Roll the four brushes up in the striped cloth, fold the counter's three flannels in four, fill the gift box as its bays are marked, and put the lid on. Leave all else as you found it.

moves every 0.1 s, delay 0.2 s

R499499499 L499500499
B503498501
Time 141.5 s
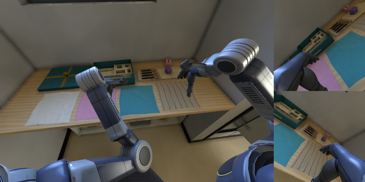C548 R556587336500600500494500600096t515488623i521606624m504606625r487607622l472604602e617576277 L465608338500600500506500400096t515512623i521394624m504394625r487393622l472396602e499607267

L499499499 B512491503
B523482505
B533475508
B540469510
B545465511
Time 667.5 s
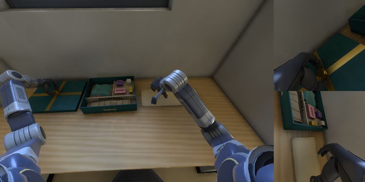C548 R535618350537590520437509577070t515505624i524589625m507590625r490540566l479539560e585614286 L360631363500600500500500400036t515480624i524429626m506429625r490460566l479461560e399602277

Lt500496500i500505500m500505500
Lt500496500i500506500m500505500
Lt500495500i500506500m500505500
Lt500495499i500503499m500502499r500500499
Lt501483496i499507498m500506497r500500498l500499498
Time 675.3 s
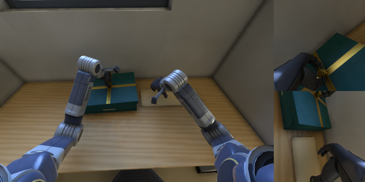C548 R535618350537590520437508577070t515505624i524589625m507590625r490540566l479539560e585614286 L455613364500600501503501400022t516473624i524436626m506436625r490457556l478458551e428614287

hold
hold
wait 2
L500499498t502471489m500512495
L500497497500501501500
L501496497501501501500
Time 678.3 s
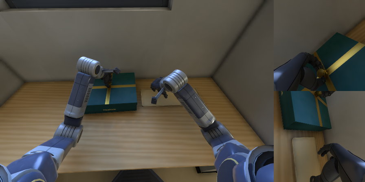C548 R535618350537590520437509577070t515505624i524589625m507590625r490540566l479539560e585614286 L455612364497600503499503400022t516473624i524435626m506436625r490457556l478458551e428614286

L500500499
L500500499
L500501499
hold
hold
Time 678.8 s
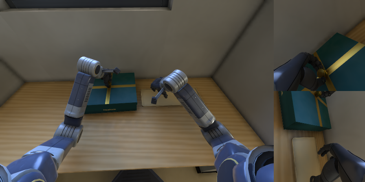C548 R535618350537590520437509577070t515505624i524589625m507590625r490540566l479539560e585614286 L455613364497600503499503400022t516473624i524435626m506436625r490457556l478458551e428614286

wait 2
L500500499
L500501499
L500501499
L500501499
L500501499
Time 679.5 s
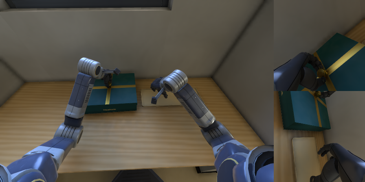C548 R535618350537590520437509577070t515505624i524589625m507590625r490540566l479539560e585614286 L455614364497600503499503400022t516473624i524435626m506436625r490457556l478458551e428615285

L499501499
L499501499
L500501499500500499500
L500502499
L500502499499500498500
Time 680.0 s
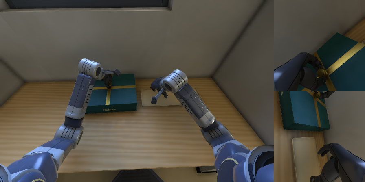C548 R535618350537590520437509577070t515505624i524589625m507590625r490540566l479539560e585614286 L455615364497600503499503400022t516473624i524435626m506436625r490457556l478458551e428615285

L499501499
L500501499
L500502499
hold
L500501499
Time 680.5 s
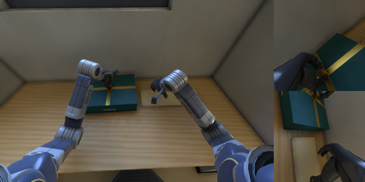C548 R535618350537590520437509577070t515505624i524589625m507590625r490540566l479539560e585614286 L455616364499600502499502400022t516473624i524435626m506436625r490457556l478458551e428616284

L500502499
L500502498
L500501498
L500501499
L500501499
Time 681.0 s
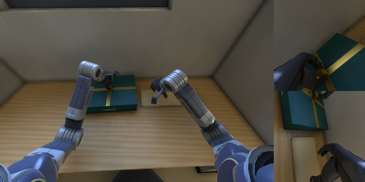C548 R535618350537590520437509577070t515505624i524589625m507590625r490540566l479539560e585614286 L455618364499600502499502400022t516473624i524435626m506436625r490457556l478458551e428617283

L500502499
L500503499
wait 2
L500503499
L500504499
L500505499
L500506499
hold
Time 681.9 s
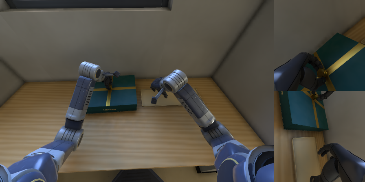C548 R535618350537590520437508577070t515505624i524589625m507590625r490540566l479539560e585614286 L455618364499600502499502400022t515473624i524435626m506436625r490457556l478458551e428617283

L500507499
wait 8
Lt500483495i499510497m500508497
L500506499t500497500i500502500m500501500
Lt500501500i500499500m500499500
L500505498
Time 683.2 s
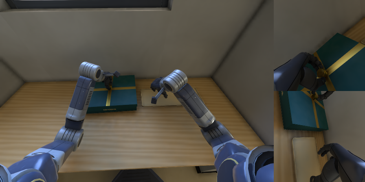C548 R535618350537590520437508577070t515505624i524589625m507590625r490540566l479539560e585614287 L455618365499600503499503400023t515474624i524435626m506436625r490457556l478458551e428617284

L500500498499500499500t500501500i499498500m500498500
L500493498
L499485498500500500500t500506500i500491500m500491500r500501502l500501501
L497477497t500503500i500495500m500495500
L487475494502500500500t500510500i500489500m500489500r500502506l500502505
